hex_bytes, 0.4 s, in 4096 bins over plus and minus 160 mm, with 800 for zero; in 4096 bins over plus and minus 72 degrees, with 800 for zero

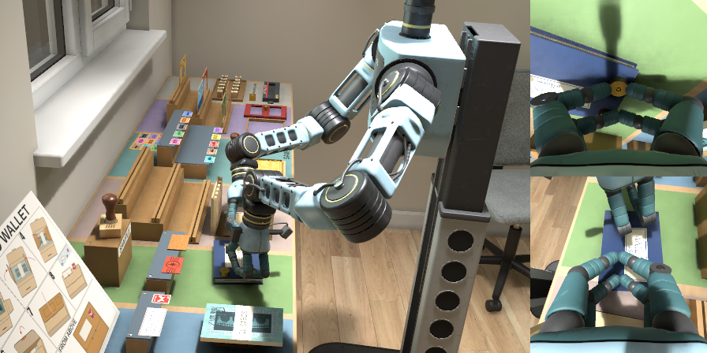R -3 751 1265, 8 71 -70, -99 0 -12, 0, tips 18 -6 130, 19 7 130, -19 8 129, -19 -5 129. L -5 782 1142, -15 99 -7, 40 0 -92, 14, tips 19 15 108, 19 -15 108, -19 -5 103, -19 6 103. Base. Camera 795, 2 42 90, 100 -6 0

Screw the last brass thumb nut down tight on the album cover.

800800800800800800FFF8008008008008008008008008008008008008087B37FE8537F99B7FF8800800800800800800800800800800800800800800800
